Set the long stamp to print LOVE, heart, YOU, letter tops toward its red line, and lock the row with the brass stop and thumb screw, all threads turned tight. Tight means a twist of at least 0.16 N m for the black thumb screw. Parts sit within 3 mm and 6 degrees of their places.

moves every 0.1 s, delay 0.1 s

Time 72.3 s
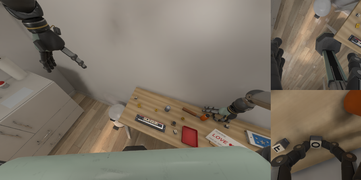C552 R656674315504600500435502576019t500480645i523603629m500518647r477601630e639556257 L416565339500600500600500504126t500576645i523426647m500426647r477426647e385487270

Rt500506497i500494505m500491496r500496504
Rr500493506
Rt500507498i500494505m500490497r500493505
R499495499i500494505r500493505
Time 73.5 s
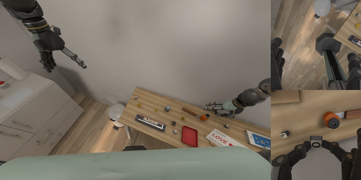C552 R641650315503600503419500558018t500482645i523585642m500517646r477581644e641551245 L416565339500600500600500504126t500576645i523426647m500426647r477426647e385487271

R436499500501473502500
R436499499501474502500
R437500499500474502500i500498501r500498501
R437499499500474502500
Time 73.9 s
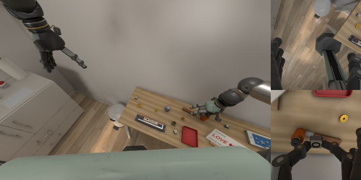C552 R613649315500600505402499521018t500482645i523584643m500517646r477579645e641551248 L416565339500600500600500504126t500576645i523426647m500426647r477426647e386487270

R436499499500473502500e494502534
R437499500500473502500e491501540
R437499500500473502500e487502544
R438499500500474502500e483502547
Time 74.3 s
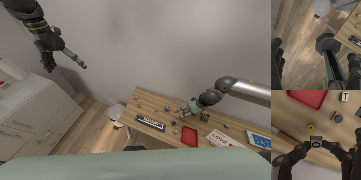C552 R585650316496600504402496480018t500482645i523582644m500517646r477578645e638552263 L416565339500600500600500504126t500576645i523426647m500426647r477426647e386487270

R437499500500474502500
R437499499499474502500
R437500499499474502500
R437499500499474502500
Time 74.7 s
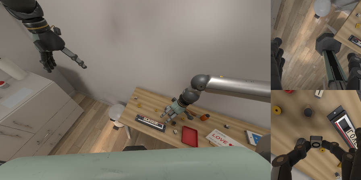C552 R557650316492600500418494443018t500482645i523582644m500517646r477578645e628554285 L416565339500600500600500504126t500576645i523426647m500426647r477426647e386487270

R438499500499473502500e453503550
R438499499499473502500e448498547
R438499500499474501500e440491545
R438501500499474501500e437494539
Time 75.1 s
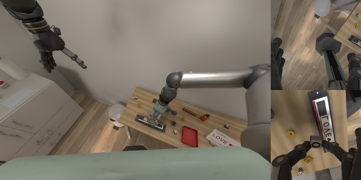C552 R529650316491599495448491415018t500482645i523582644m500517646r477578645e608555307 L416565339500600500600500504126t500576645i523426647m500426647r477426647e386487270

R445513500499477501500e444506528
R457526499499482501500e453517518
R477529499500490501500e472519508
R494527498e490518501
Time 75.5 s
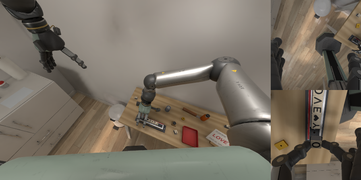C552 R508657316493599490477489403018t500482645i523582644m500517646r477578645e583557321 L416565339500600500600500504126t500576645i523426647m500426647r477426647e387487270

R502516499e499510499
R502505499
hold
hold
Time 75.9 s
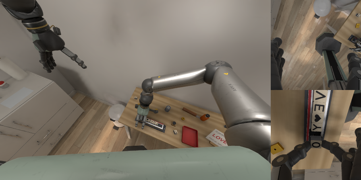C552 R507663316492599491478489403018t500482645i523582644m500517646r477578645e580562321 L416565339500600500600500504126t500576645i523426647m500426647r477426647e386487270

hold
R501499499
R502499499
R503500499
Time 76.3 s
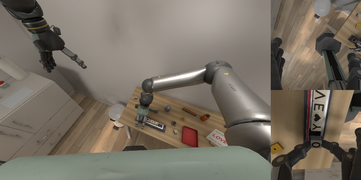C552 R507663316492599491478489403018t500482645i523582644m500517646r477578645e580562321 L416565339500600500600500504126t500576645i523426647m500426647r477426647e386487270

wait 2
R501499499
hold
R501500500498502500500
R502504501495506501500
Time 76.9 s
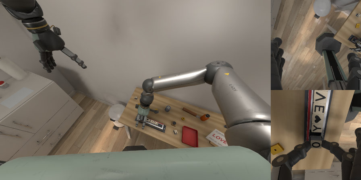C552 R508663316492599491478489403018t500482645i523582644m500517646r477578645e581562321 L416565339500600500600500504126t500576645i523426647m500426647r477426647e386487270

R502506501495507501500
R502505500
R501503500
R502501500
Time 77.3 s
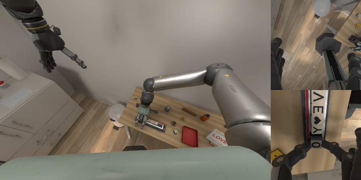C552 R508665316490598485471483406018t500482645i523582644m500517646r477578645e582564320 L416565339500600500600500504126t500576645i523426647m500426647r477426647e386487270

R501500499502500500500
R501501498506500498500
R501503496510500496500
R500504495512500495500
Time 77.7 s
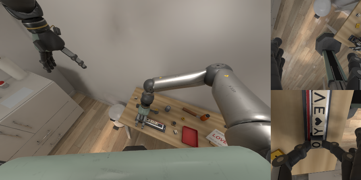C552 R509666316492599489471487405018t500482645i523582644m500518647r477578645e581564320 L416565339500600500600500504126t500576645i523426647m500426647r477426647e386487270

R500504495510500496500
R503502496506500498500
R507501496
R510501495
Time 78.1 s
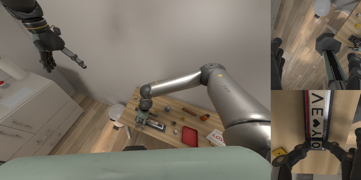C552 R509668315497600503470502404017t500482645i523582644m500517646r477578645e577564322 L416565339500600500600500504126t500576645i523426647m500426647r477426647e386487270

R513501494
R514500493
R511500494
hold
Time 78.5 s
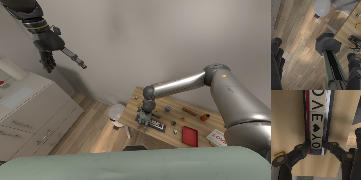C552 R513667313497600504470502404017t500482645i523582644m500517646r477578645e581564320 L416565339500600500600500504126t500576645i523426647m500426647r477426647e386487270

R502500498
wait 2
Rt500504499i500499500m500493498
R501499499t500501500i500499500m500498500
Rt500499500i500501500m500501500
R501499499i500501500
